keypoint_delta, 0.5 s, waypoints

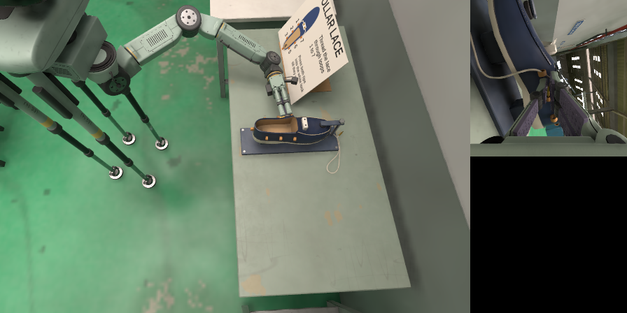R 195 901 529, 19 -2 -98, -22 -98 -3, 4. Base. Camera 1024, 0 93 36, 100 0 0

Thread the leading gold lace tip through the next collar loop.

R511498498477500496479509496
